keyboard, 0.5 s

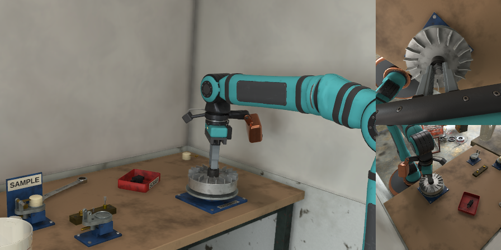R 98 444 1400, 0 100 0, -11 0 99, 18. Camera 559, 1 23 97, 100 -5 0

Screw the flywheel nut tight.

> e36 x18
